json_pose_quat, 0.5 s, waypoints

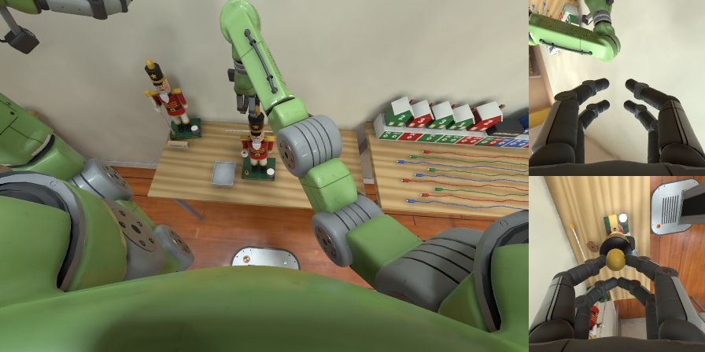R 573 91 442, 1 -2 -100, -99 13 -1, 20, tips 18 -19 146, 18 17 146, -18 7 143, -18 -6 143. L 433 238 821, 73 -61 -30, 67 72 19, 22, tips 18 19 146, 18 -19 147, -18 -18 146, -18 19 147. Base. Camera 95 7 939, 43 3 -90, 8 -100 0
{"right": {"position": [0.573, 0.091, 0.442], "rotation": [0.002, 0.660, -0.752, 0.010], "gripper": 0.020, "thumb": [0.018, -0.019, 0.146], "index": [0.018, 0.017, 0.146], "middle": [-0.018, 0.007, 0.143], "ring": [-0.018, -0.006, 0.143]}, "left": {"position": [0.433, 0.238, 0.821], "rotation": [0.574, 0.349, 0.727, -0.143], "gripper": 0.022, "thumb": [0.018, 0.019, 0.146], "index": [0.018, -0.019, 0.147], "middle": [-0.018, -0.018, 0.146], "ring": [-0.018, 0.019, 0.147]}, "base": [0.000, 0.000, 0.000]}

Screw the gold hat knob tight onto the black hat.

{"right": {"position": [0.573, 0.092, 0.430], "rotation": [0.013, 0.660, -0.751, 0.018], "gripper": 0.005, "thumb": [0.018, -0.009, 0.143], "index": [0.018, 0.000, 0.139], "middle": [-0.018, 0.002, 0.141], "ring": [-0.018, -0.001, 0.141]}, "left": {"position": [0.434, 0.238, 0.821], "thumb": [0.018, 0.020, 0.147], "index": [0.018, -0.020, 0.146], "middle": [-0.018, -0.019, 0.146], "ring": [-0.018, 0.019, 0.146]}}
